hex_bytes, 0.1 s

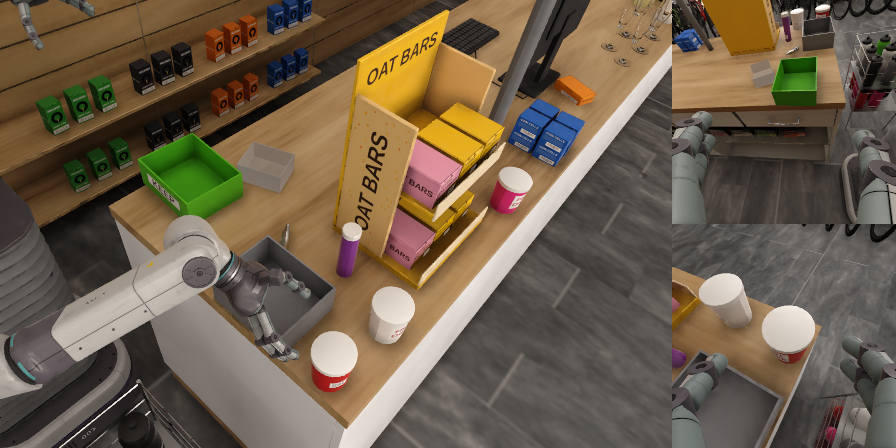R 9 780 446, 71 70 -12, -18 1 -98, 108, tips 0 -63 146, 12 62 147, -12 62 147. L -577 653 1128, 74 55 -38, -58 23 -79, 126, tips 0 75 145, 12 -74 147, -12 -74 147. Camera 948, 8 75 65, 99 -10 0

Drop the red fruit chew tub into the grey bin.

8018138657C181282B24D800800800800800800800800800800800800800800800000800800800800800800800800800
